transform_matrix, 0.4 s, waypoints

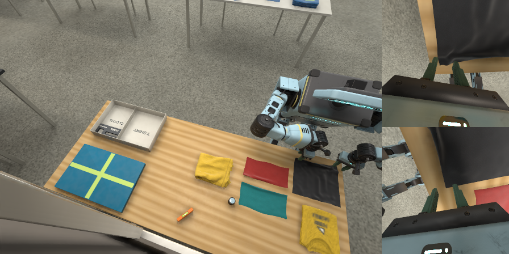R 346 -54 52, 0 1 -100, 100 -1 0, 36. L 353 162 53, -1 0 -100, -27 -96 0, 37. Base. Camera 1008 -519 1136, -51 -19 -84, -32 95 -2
right matrix: 0.006 1.000 -0.001 0.346 1.000 -0.006 0.005 -0.054 0.005 -0.001 -1.000 0.052; gripper: 0.036
left matrix: 0.962 -0.273 -0.005 0.353 -0.273 -0.962 -0.002 0.162 -0.004 0.003 -1.000 0.053; gripper: 0.037
base: 0.000 0.000 0.000

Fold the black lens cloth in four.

right matrix: 0.012 1.000 0.000 0.375 1.000 -0.012 0.006 -0.055 0.006 0.000 -1.000 0.061
left matrix: 0.728 -0.685 -0.004 0.382 -0.685 -0.728 0.001 0.163 -0.004 0.002 -1.000 0.060
